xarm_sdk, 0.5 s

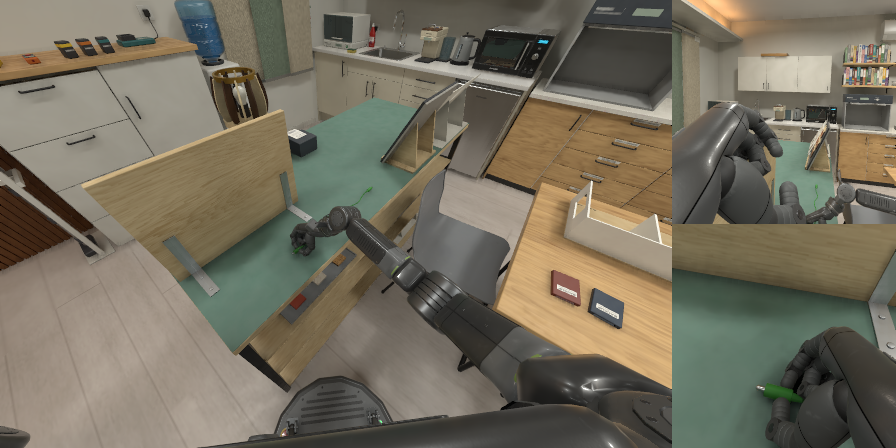R 522 76 -3, -30 40 -87, 81 59 0, 2, tips 18 33 106, 19 57 108, 7 44 74, -10 40 66, -22 39 60. L 230 398 451, 24 -84 -48, -77 14 -62, 15, tips 17 -26 106, 17 -68 108, 6 -43 74, -10 -40 66, -22 -39 59. Base. Head -6 47. Camera 71 -5 605, 68 -7 -73, -10 -100 0
right.set_servo_cartesian([521.7, 76.2, -3.4, -179.7, -30.0, 125.8])
right.set_gripper_position(18)
right.move_thumb(17.9, 33.1, 106.4)
right.move_index(18.9, 56.7, 107.8)
right.move_middle(6.5, 43.6, 73.7)
right.move_ring(-10.0, 40.4, 65.6)
right.move_little(-21.6, 38.8, 59.6)
left.set_servo_cartesian([230.3, 398.2, 450.9, -128.1, -38.4, -138.4])
left.set_gripper_position(131)
left.move_thumb(16.9, -25.8, 106.3)
left.move_index(17.1, -68.1, 107.9)
left.move_middle(6.5, -43.1, 73.6)
left.move_ring(-10.0, -40.0, 66.2)
left.move_little(-21.6, -39.4, 59.5)
base.move(0.0, 0.0, 0.0)
head.move(-5.6, 47.0)

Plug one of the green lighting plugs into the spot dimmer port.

right.set_servo_cartesian([521.7, 76.5, -3.8, -179.8, -30.0, 125.8])
right.set_gripper_position(0)
right.move_thumb(19.1, 45.5, 100.5)
right.move_index(20.7, 45.2, 101.0)
right.move_middle(6.6, 43.7, 68.4)
right.move_ring(-9.9, 40.4, 60.4)
right.move_little(-20.1, 39.9, 54.5)
left.set_servo_cartesian([230.4, 398.3, 450.9, -128.1, -38.3, -138.4])
left.set_gripper_position(134)
left.move_thumb(16.9, -25.1, 106.9)
left.move_index(16.9, -68.0, 107.8)
left.move_middle(6.5, -43.1, 73.7)
left.move_ring(-10.0, -39.9, 66.2)
left.move_little(-21.1, -39.5, 58.5)
